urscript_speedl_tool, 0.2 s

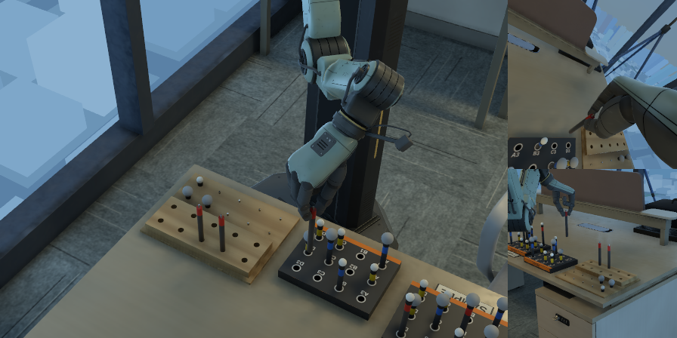R 113 966 922, -6 100 -4, -84 -7 -54, 0, tips 20 44 148, 22 70 150, 8 54 76, -14 50 68. Camera 1204, 0 68 73, 100 0 0

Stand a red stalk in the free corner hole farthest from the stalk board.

speedl(in_tool([0.179, -0.117, -0.064, 0.00, 0.00, 0.00]), a=5)
rq_move(255)
set_thumb([0.000, 0.000, 0.000])
set_index([0.000, 0.000, 0.000])
set_middle([0.000, 0.000, 0.000])
set_ring([0.000, 0.000, 0.000])
